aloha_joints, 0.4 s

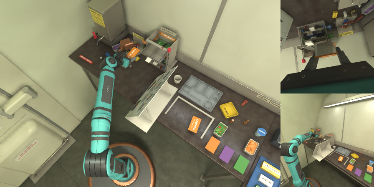R joints -28 -7 102 -52 43 64, 716 215 1116, 86 -15 -49, 17 99 0, 56. Base. Camera 76 -260 2041, 39 27 -88, 46 -88 -6
[-0.492, -0.122, 1.789, -0.909, 0.750, 1.121, 0.51, 0.000, 0.000, 0.000]

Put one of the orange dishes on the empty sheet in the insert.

[-0.390, -0.115, 1.822, -0.935, 0.656, 1.124, 0.48, 0.000, 0.000, 0.000]
